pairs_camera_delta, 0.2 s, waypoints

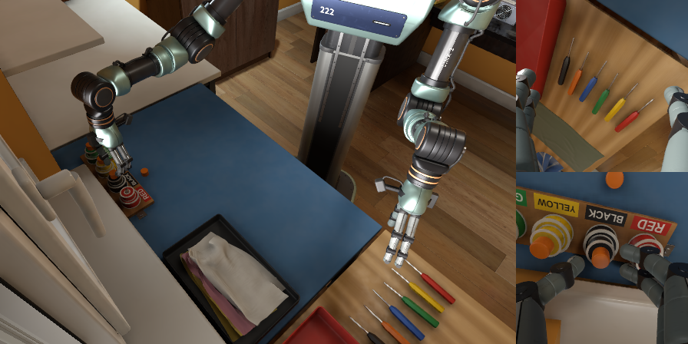R -394 -19 946, -10 69 71, 84 44 -31, 36, tips 0 -27 145, 12 26 146, -12 26 147. L 301 148 771, -20 86 46, 31 -39 87, 126, tips 0 75 145, 12 -74 147, -12 -74 147. Base. Camera 837, 5 -63 -77

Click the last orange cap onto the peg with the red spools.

R: position x=+17 y=-10 z=+12 rotation rx=+0.5 ry=-0.2 rz=-0.3 grip=-1 thumb thumb_x=+0 thumb_y=+0 thumb_z=+0 index index_x=+0 index_y=+1 index_z=+0 middle middle_x=+0 middle_y=+1 middle_z=+0 | L: position x=+0 y=+0 z=+0 thumb thumb_x=+0 thumb_y=+0 thumb_z=+0 index index_x=+0 index_y=+1 index_z=-1 middle middle_x=+0 middle_y=+1 middle_z=+0 | base forward=+0 left=+0 turn_left=+0.0
